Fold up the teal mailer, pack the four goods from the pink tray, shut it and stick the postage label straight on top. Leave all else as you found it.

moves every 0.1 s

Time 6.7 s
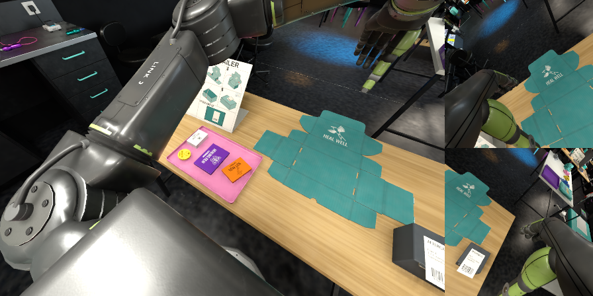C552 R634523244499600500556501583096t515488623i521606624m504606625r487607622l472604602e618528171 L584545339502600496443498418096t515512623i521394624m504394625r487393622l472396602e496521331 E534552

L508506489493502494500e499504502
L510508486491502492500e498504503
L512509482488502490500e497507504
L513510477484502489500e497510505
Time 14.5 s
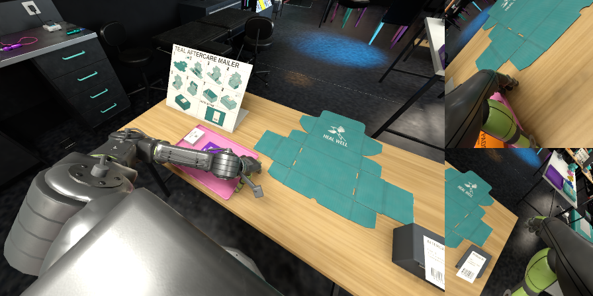C552 R636530250499600499554502584096t515472614i521619616m504620617r487620614l471615595e620529173 L526640325500600500426500433096t516512623i521394624m504394625r487393622l472396602e432592327 E534552

R508537535499496500500t500505503i500488507m500488507r500488507l500489508 L473500518
R508537535499497500500t500504502i500489506m500488504r500489504l500487508 L471500519
R509536534499497500500t500504502i500488503m500488502r500488502l500491505 L470500519r500501500
R509537534499497500500t500506504i500489502m500488501r500487500e505497517 L470499520
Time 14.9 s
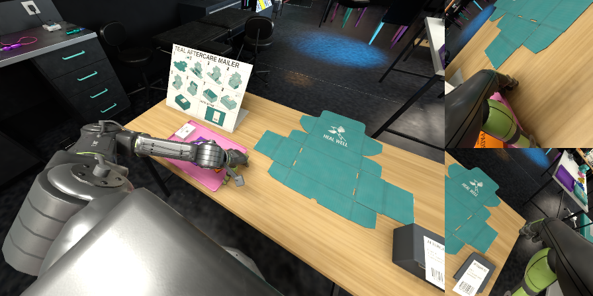C552 R641548266497600495549506587096t515481619i521602625m504602625r487602621l472598606e623529179 L513640333500600500426500433096t516512623i521394624m504394625r487393621l472396602e419583326 E534552

R509537534499496500500t500508504i500487500m500487500r500488500l500491503e505496520 L471499520500499499500t499501500
R509536534499496500500t500509504i500489500m500488500r500488500l501490503e505496523 L470500519
R509537534499497500500t500513503i500489500m500488500r500488500l500491502 L470500519
R509536534499497500500t500513501i500495500m500495500r500495500l500494500 L471499519t499500500
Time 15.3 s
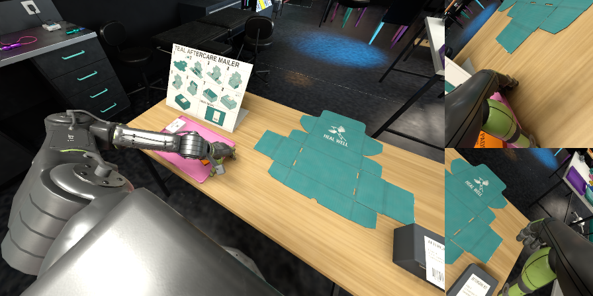C552 R645565281497600492545508589080t515492624i521586626m504586625r487586621l473587609e625527189 L501640342500600500426500433096t515513623i521394624m504394625r488394621l472396602e409572322 E534552

R509536535499497501500t500513500i500496500m500495500r500496500 L474499517
R509537535500496501500t500510500i500497500l500499500 L478499515
R510537534500496500500t500512500i500497500 L485499510
R510536533499497500500t500511500i500493499m500496499r500499500e501505538 Lr499500501
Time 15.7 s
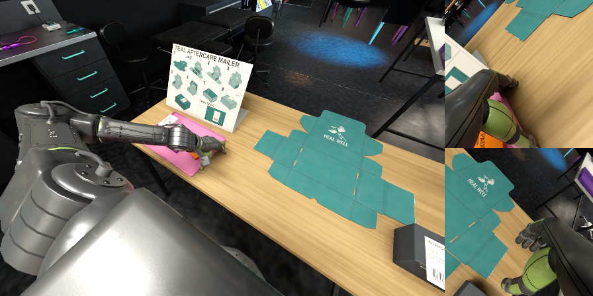C552 R650581296496599490540511591059t515507625i521582626m504581626r488582622l472584609e628530204 L492639348501600500426501432096t515513623i521394624m504394625r488394621l472396602e403564320 E534552

R509536534499497500500t500503500i500499500m500499500
R509536534499497500500t500509500i500496500m500498500
R509538532499497500500t499500500i500503500m500502500
R509540529500497500500t500499500
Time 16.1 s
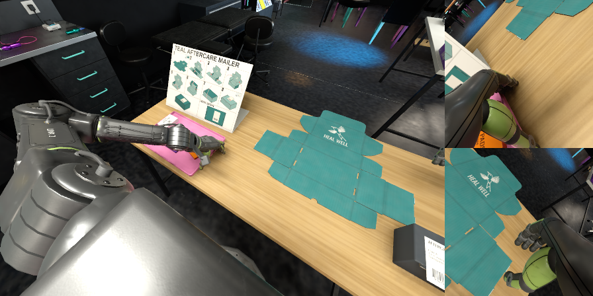C552 R654598310495599487535514593048t515516625i521578625m504580625r488582622l472584609e627536222 L492640348500600500426500432096t515513623i521394624m504394625r487393622l472396602e403564319 E534552

R508544524
R508546517500499500500 Lr500500499
R507548513e491530529
R507549511e488531527
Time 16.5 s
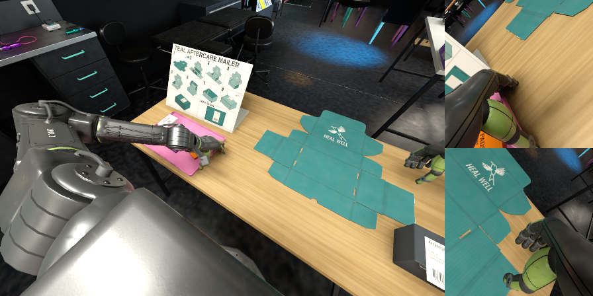C552 R657618318495599486533515593053t515513625i521581625m504581625r488582622l472584609e624548235 L492640348500600500426500432096t515513623i521394624m504394625r487393622l472396602e403564319 E534552

R505538508
R502517503
hold
hold
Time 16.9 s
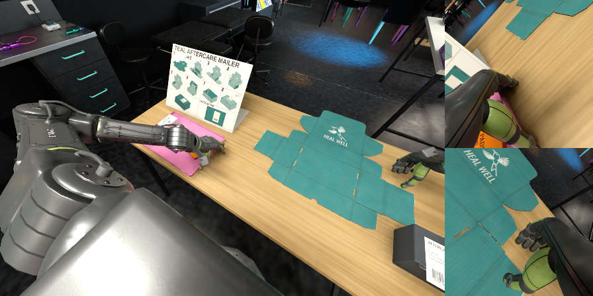C552 R659629320495599486533514593053t515513625i521581625m504581625r488582622l472584609e621555240 L492640348500600500426500432096t515513623i521394624m504394625r487393621l472396602e403564319 E534552

hold
R500499499
hold
R500498499 L501500499
hold
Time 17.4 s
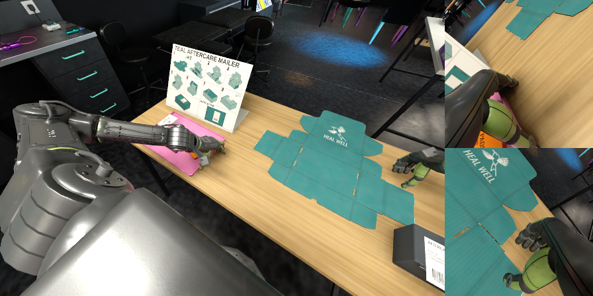C552 R659629320495599487533514593053t515513625i521581625m504581625r488582622l472584609e621555240 L492640348500600500426500432096t515513623i521394624m504394625r487393621l472396602e403564319 E534552

hold
hold
L508486493
L518473487t500494501i500505501m500506500r500507500l500504502
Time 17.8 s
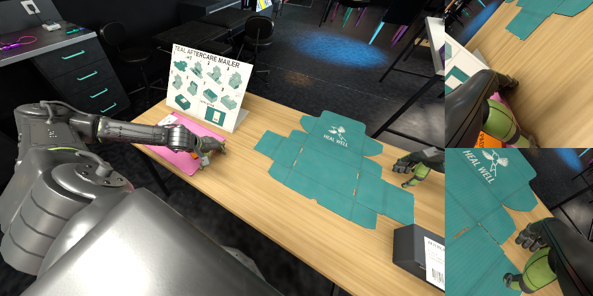C552 R659628320495599487533514593053t515513625i521581625m504581625r488582622l472584609e621555240 L492640348500600500426500432096t515513623i521394624m504394625r487393621l472396602e404565320 E534552

L526467489t500488501i500512501m500512500r500513500l500509505
L531468496499501501500t500485501i500514501m500512500r500513500
L537479508498501502500t500487500i500511500m500512500r500513500l501506503e533520522
L541492519t500487500i500511500m500512500r500513500l501509503e542523524
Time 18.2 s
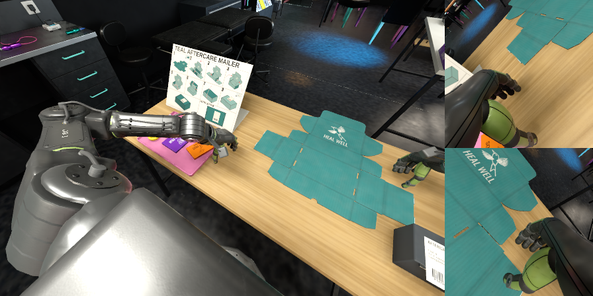C552 R659628321495599487533514593053t515513625i521581625m504581625r488582622l472584609e621555240 L507626346499600499426499433073t515497624i521410626m504408625r487409621l472405607e413570326 E534552

L543499523499500502500t500494500i500509500m500511500r500506500l501510502
L543500524499501502500t500495500i500504500m500505500r500504500l500508501
L543500524499501502500t500496500m500501500l500504500
L543500524499500502500t501487499i500505499m500502499
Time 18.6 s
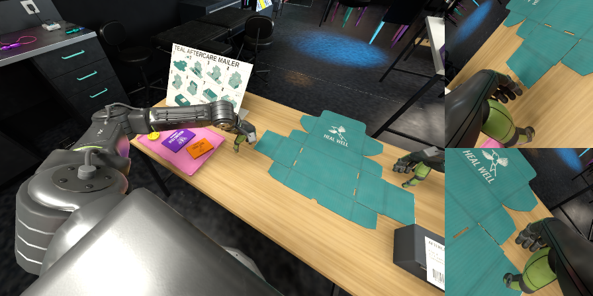C552 R659628320495599487533514593053t515513625i521581625m504581625r488582622l472584609e621555239 L525627357496600496426494434056t515488624i521417626m504417625r487417621l473416609e432579334 E534552

L543500524499500501500t500497500i500502500m500502500
L543500524499501501500t500503500m500501500
L542501524499501501500i500498500
L542500524500500501500e552496505
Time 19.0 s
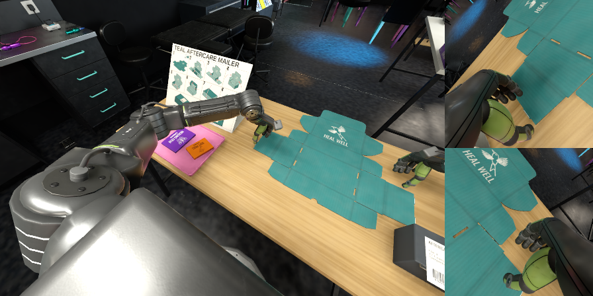C552 R659628320495599487533514593053t515513625i521581625m504581625r488582622l472584609e621555239 L544627367493600493425490435053t515487624i521419625m504419625r487418621l473416609e454581338 E534552

L542500524500500501500e553492503
L542500525500500501500
L541501524499500502500
L538500523
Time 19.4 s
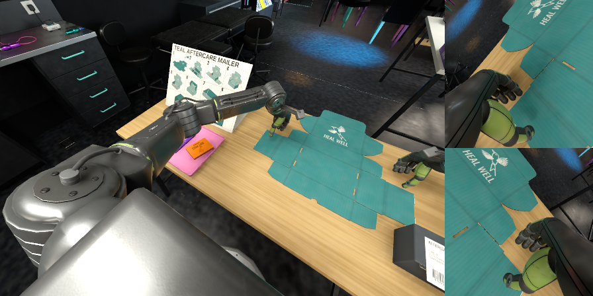C552 R659628320495599487533514593053t515513625i521581625m504581625r488582622l472584609e621555239 L562628378490599491425486435054t515488624i521419625m504419625r487418621l473416609e478577338 E534552

L524500515
L508500506501500500500
hold
hold
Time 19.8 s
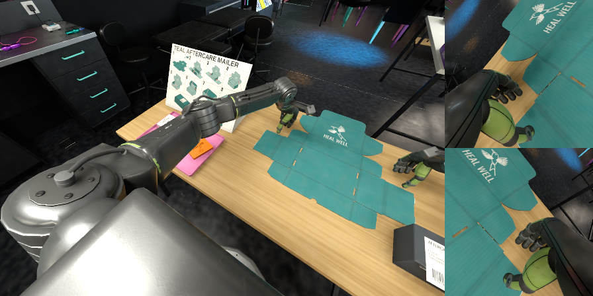C552 R659628320495599487533514593053t515513625i521581625m504581625r488582622l472584609e620555239 L569629382489599490425485435054t515488624i521419625m504419625r487418621l473416609e488574335 E534552

hold
hold
L498499499
hold
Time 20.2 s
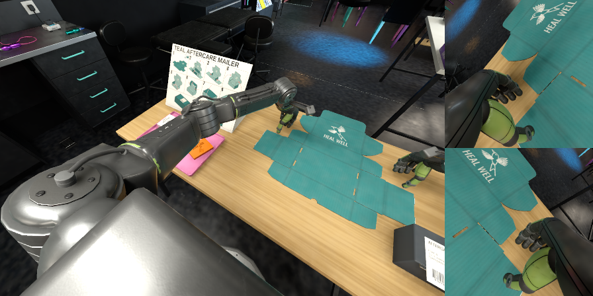C552 R659628320495599487533514593053t515513625i521581625m504581625r488582622l472584609e621555239 L568629382489599491425486435054t515488624i521419625m504419625r487418621l473416609e487575335 E534552

hold
hold
E486501
E459504
E425506
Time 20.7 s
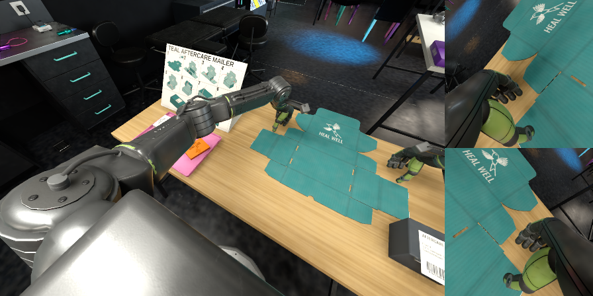C552 R654628329496599486528514595053t515513625i521581625m504581625r488582622l472584609e620555246 L560629385490599490429486431054t515488624i521419625m504419625r487418621l473416609e482575335 E531552

E400508
E392509
E405508
E436505
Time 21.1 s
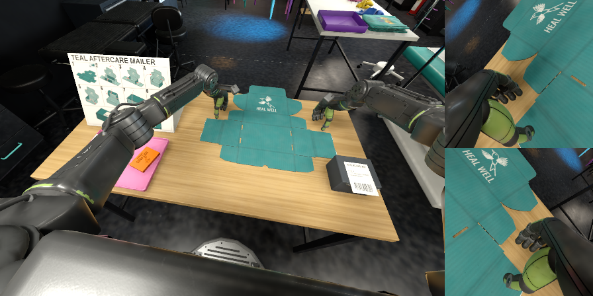C554 R607628378501599486491514599053t515513625i521581625m504581625r488582622l472584609e607554288 L499628396494599487459486410054t515488624i521419625m504419625r487418621l473416609e445574320 E509554

hold
hold
hold
hold
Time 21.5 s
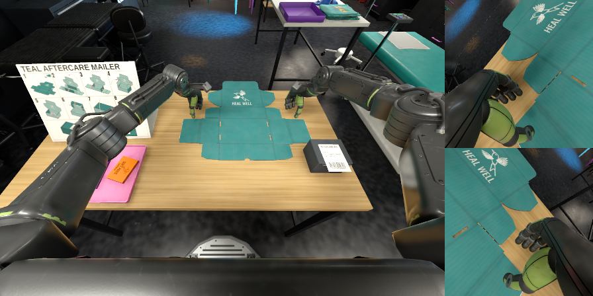C555 R582627394503599486475514596053t515513625i521581625m504581625r488582622l472584609e596554305 L472628393496599486475486404054t515488624i521419625m504419625r487418621l473416609e431574310 E500554

hold
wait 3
Re499511499
Re500516498
Re499517498
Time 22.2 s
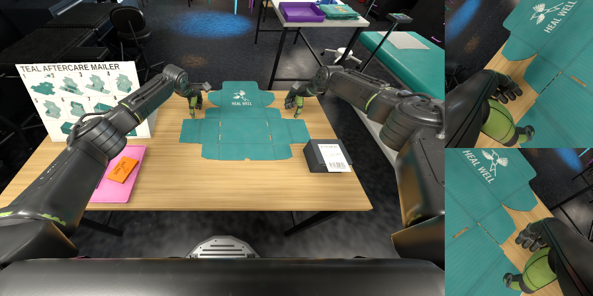C555 R581627394503599486475514596053t515513625i521581625m504581625r488582622l472584609e597557304 L472628393496599486475486404054t515488624i521419625m504419625r487418621l473416609e431574310 E500554

Re498514498
Re497515498
R499499498e496516499
Re494515501
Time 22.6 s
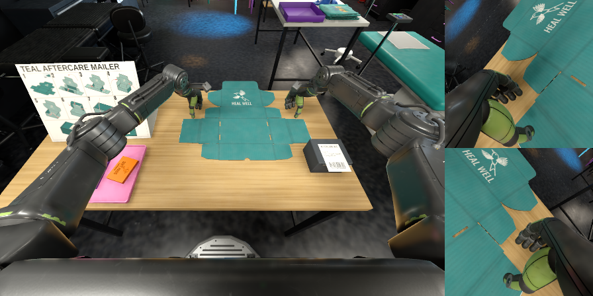C555 R582627394503599486475514596053t515513625i521581625m504581625r488582622l472584609e597563303 L472628393496599486475486404054t515488624i521419625m504419625r487418621l473416609e431574310 E500554

Re493514501
Re493514500
Re492514500
Re491513501
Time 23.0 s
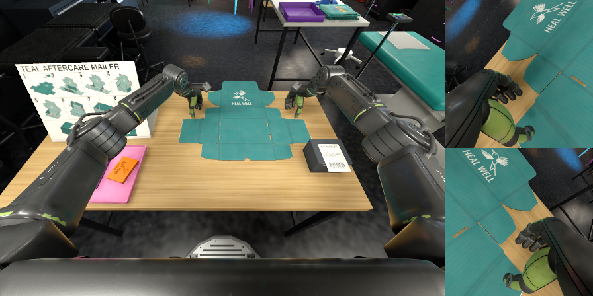C555 R581627394503599487475514596053t515513625i521581625m504581625r488582622l472584609e595570302 L472628393496599486475486404054t515488624i521419625m504419625r487418621l473416609e431574310 E500554

R499499498e490513501
Re489513501
Re488512502
Re488511502
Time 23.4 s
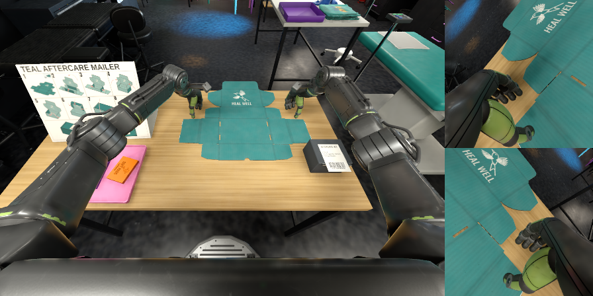C555 R582627394503599487475514596053t515513625i521581625m504581625r488582622l472584609e592575302 L472628393496599486475486404054t515488624i521419625m504419625r487418621l473416609e431574310 E500554

hold
hold
R500501498500500500500 L499501499
R502514498 L498516499
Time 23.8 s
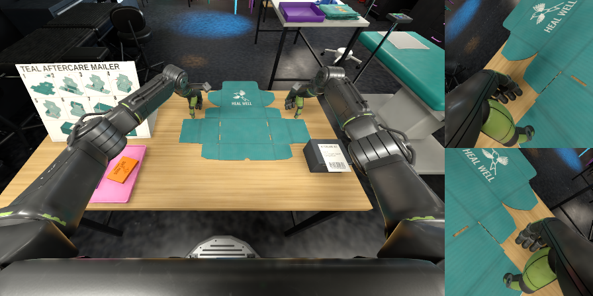C555 R582628394503599487475514596053t515513625i521581625m504581625r488582622l472584609e591577302 L472629394496599487475486404054t515488624i521419625m504419625r487418621l473416609e432574310 E500554

R504528499 L497530500500501500500
R503528499 L498530500
R501518499 L499519500
R499508498 L499509498
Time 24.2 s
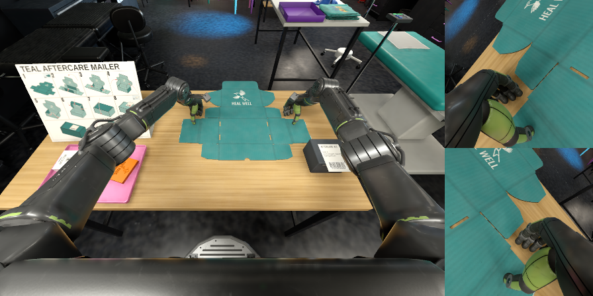C555 R583638394503599487475514596053t515513625i521580625m504581625r488582622l472584609e587579302 L472639394496599486474486404053t515488624i521420625m504419625r487418621l473416609e435578309 E500554

hold
hold
Ri501500501
R499502497m500500501 L498504497
R494501493i501501501 L496503491i501499501m500499501
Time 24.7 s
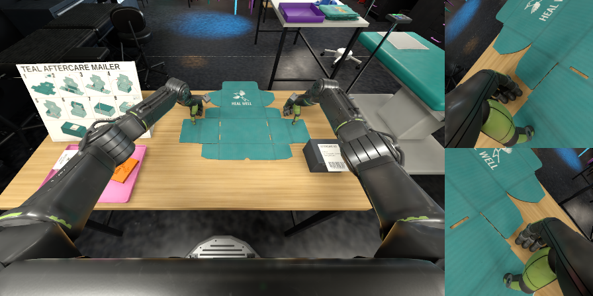C555 R583638394503599488475513596053t515513625i521580626m504581625r488582622l472584609e587579303 L471639394497599488474487404054t515488624i521419625m504419625r487418621l473416609e435578309 E500554

R488500489 L491502486
R480499488 L482502486
R474499489 L474503489
R470499491 L470503492i499503500
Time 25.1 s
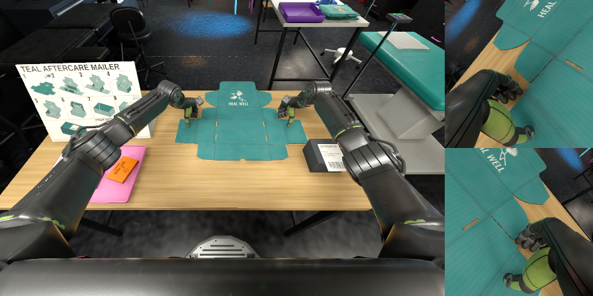C555 R574638390503599487475513596053t515513625i521581626m504581626r488582622l472584609e590584299 L464639390497599488474488404055t515488624i522417626m504418626r487418621l473416609e426580306 E500554

R469499493 L470503493i499503500e482499493
R469499493 L470503492e481498493
R470499492 L470503490i499502500
R472499488i500501500 L471503486m499500499
